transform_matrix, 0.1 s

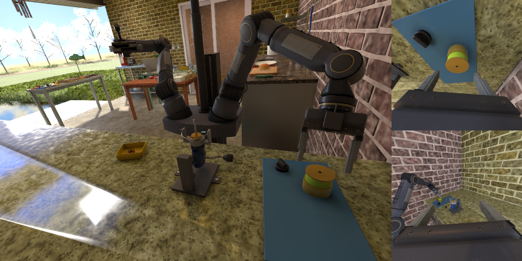R 283 -215 392, 62 78 -9, 79 -62 4, 110. L 540 531 94, 48 -11 -87, 23 97 0, 84. Base. Camera 968 417 385, -80 -40 -45, -40 91 -11
right matrix: 0.019 0.786 0.618 0.283 0.097 -0.616 0.782 -0.215 0.995 0.045 -0.088 0.392; gripper: 0.110
left matrix: -0.845 0.230 0.482 0.540 0.200 0.973 -0.113 0.531 -0.496 0.001 -0.869 0.094; gripper: 0.084
base: 0.000 0.000 0.000

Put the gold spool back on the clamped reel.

left matrix: -0.841 0.230 0.489 0.540 0.199 0.973 -0.115 0.531 -0.502 0.001 -0.865 0.086
base: 0.000 0.000 -0.001
